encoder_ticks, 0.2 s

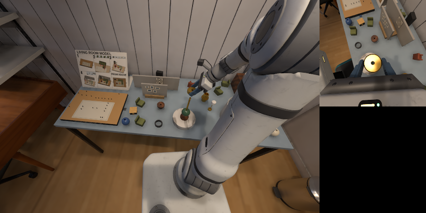R joints 25 6 126 37 55 64, 449 -61 282, 21 45 -87, 92 -39 2, 52. Torso joints 509. Base. Camera -3 146 752, 60 -3 -80, -6 -100 0
2334,2113,3481,2472,2672,2778,52,509,0,0,2048

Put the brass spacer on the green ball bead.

2336,2092,3505,2458,2703,2737,43,509,0,0,2048
